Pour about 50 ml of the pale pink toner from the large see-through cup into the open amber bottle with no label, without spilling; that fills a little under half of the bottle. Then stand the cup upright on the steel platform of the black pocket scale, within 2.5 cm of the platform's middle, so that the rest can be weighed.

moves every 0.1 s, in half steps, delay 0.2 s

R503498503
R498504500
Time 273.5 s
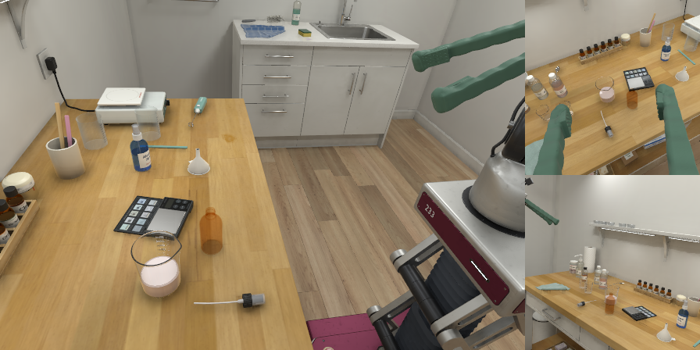C536 R549534344417554517516493598096e658468399

R485514501499498496500
R467528501500496492500
R450542503498494489500
R436554504497494487500
R427560506497492485500
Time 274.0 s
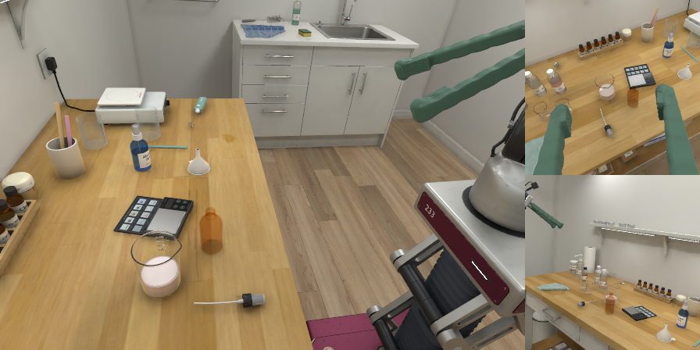C536 R543538345420557516514492599096e656467397

R421566506498490483500
R419568506498490483500
R419568506497492485500
R423566507497492485500
R423568507496490483500
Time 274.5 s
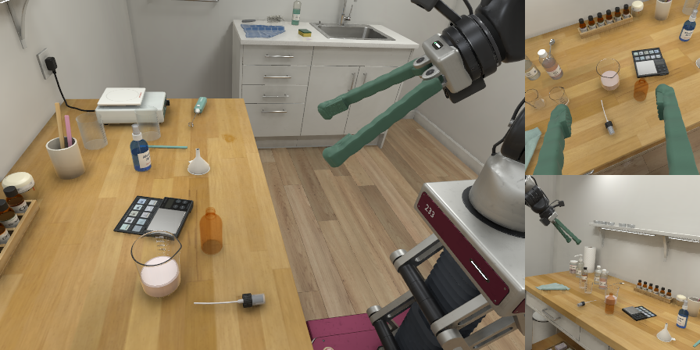C536 R522556346429569509506493600096e641464382

R421566506496490483500
R419568506497490485500
R419568504497490485500
R421570504497490485500
R425572505495492485500
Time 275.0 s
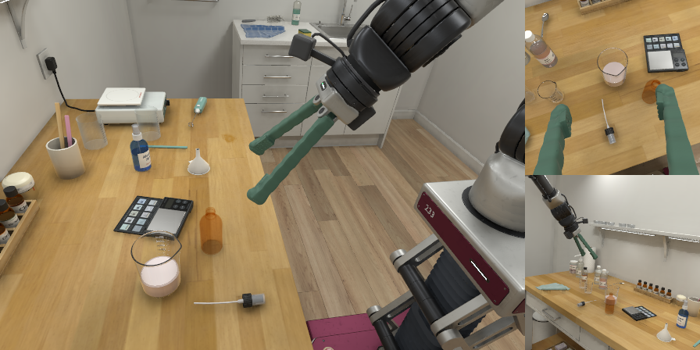C536 R499575348440580503497495600096e616468368

R430578502496492483500
R432580501496490483500
R443578499497492487500
R455572500498494491500
R470556495497496493500
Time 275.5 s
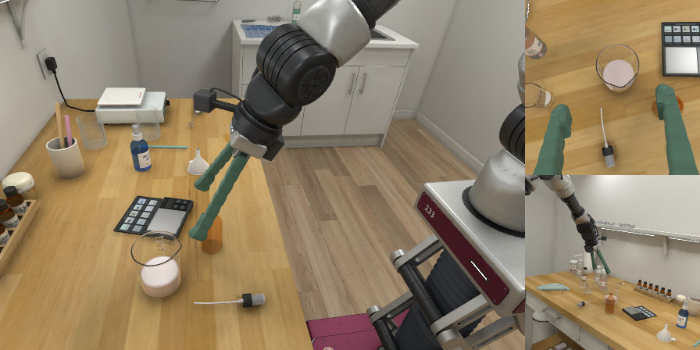C536 R479596349455589497490498599096e585482373

R481538496498498498500
R490520498
hold
hold
R504498501
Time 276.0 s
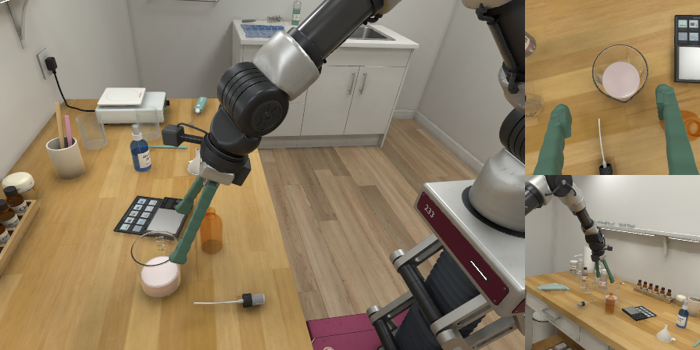C536 R472608349459591495487500599096e571493374

hold
hold
hold
R506496501
hold
hold
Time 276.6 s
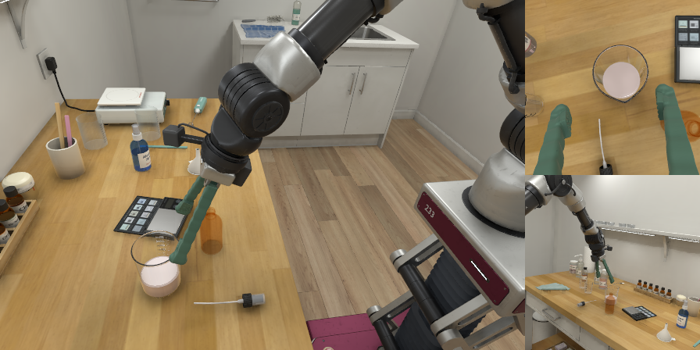C536 R472608349458591495487500599096e571493374

R504498499
hold
R502500502
R489510514
R476524525500502500500
R470540522500504500500
R468550513
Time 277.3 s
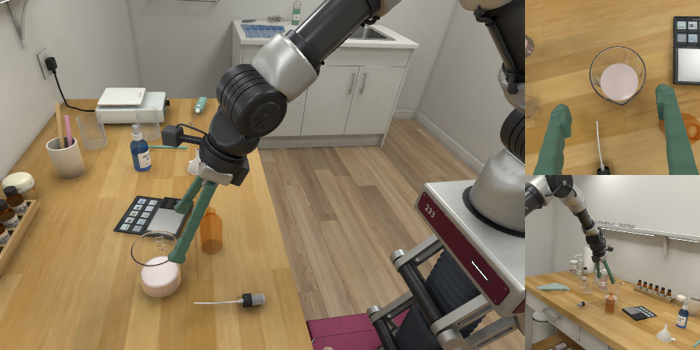C536 R470609350458591495487500599096e570493375

R473554502500502502500
R475556500
R478550497
R482542498
R488532497
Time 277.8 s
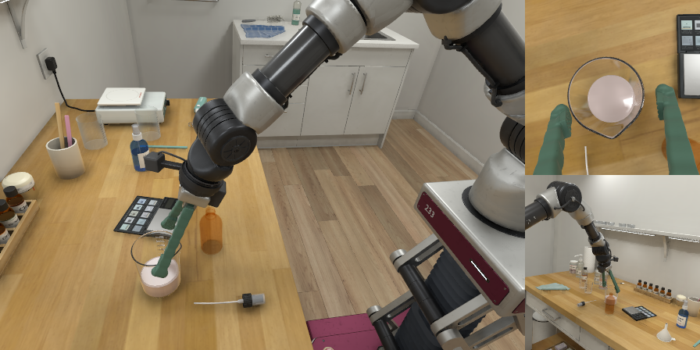C536 R462624353458591496490500599096e560505375

R492526500
R496516501
hold
hold
R504496501500500500464
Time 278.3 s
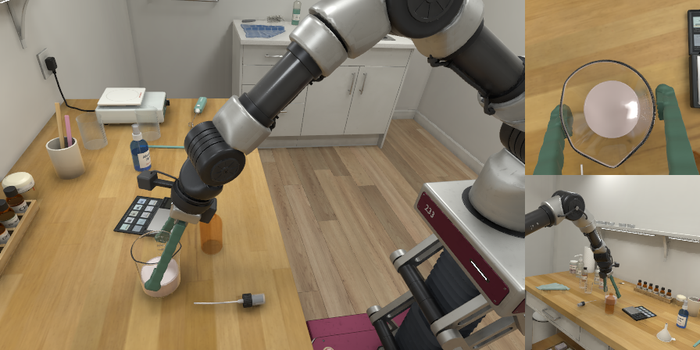C536 R459631352458591495490500599096e556512374

hold
hold
hold
R502500500
hold
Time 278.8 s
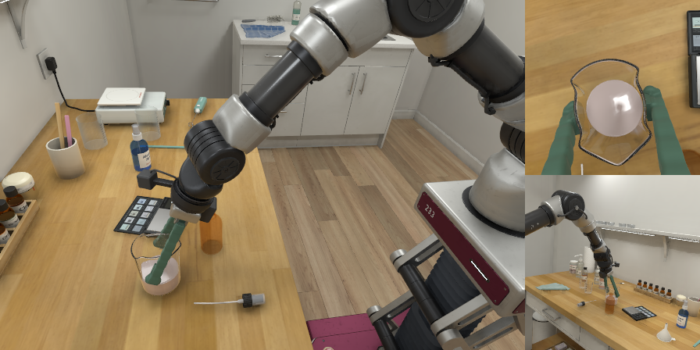C536 R459631352458591496490500599069e556512374

hold
hold
R502498500
R502486500
R502470502500500502500
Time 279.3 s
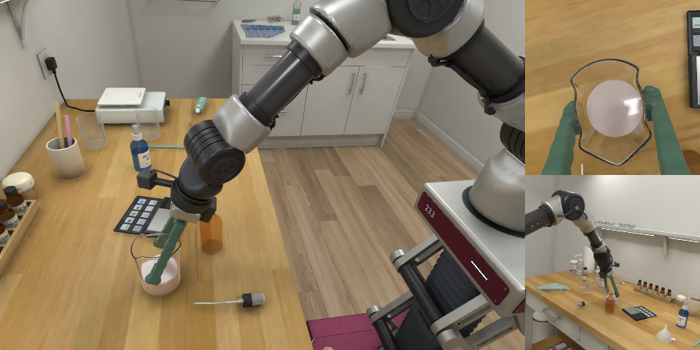C536 R459631352458591496490500599069e556512374

R499454514501502506500
R496446528499506512500
R489456539499510520500
R487472546500512529500
R490482543501512533500
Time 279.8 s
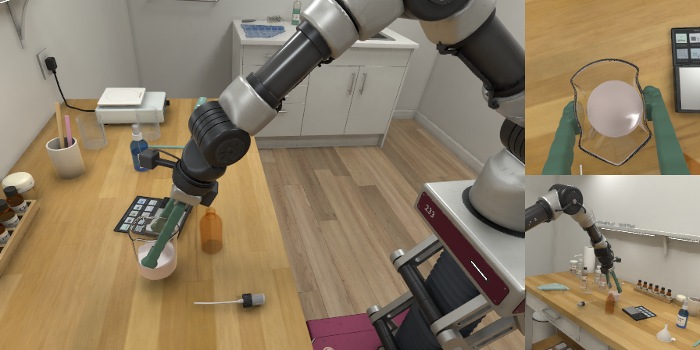C536 R457622357452588497493500600069e559507375

R495484538501514533500
R501484533503514533500
R505486530503512533500e494550394
R508484528505510534500e492556408
R512484527505510532500e490562420
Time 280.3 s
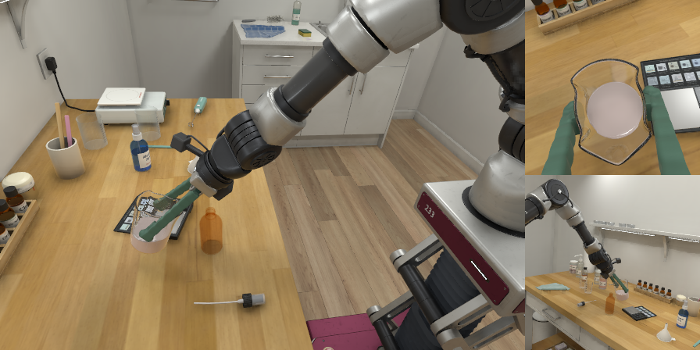C536 R455618368429570503504500600069e565504357

R513484524503508530500e488566429
R514484520504506528500e485566441
R514486518504506526500e484564453
R515486516504504526500
R515488514503502523500
